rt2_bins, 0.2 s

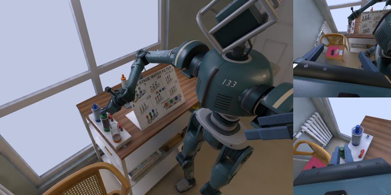R 492 -404 194, 61 -48 -63, -63 -78 -1, 14. L 261 248 564, 42 -68 -60, -90 -22 -38, 110. Base. Camera 602 356 882, -36 -68 -64, -87 50 -4

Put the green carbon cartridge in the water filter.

0 128 128 119 128 128 128 240 128 128 128 128 128 128 0 128 128 128
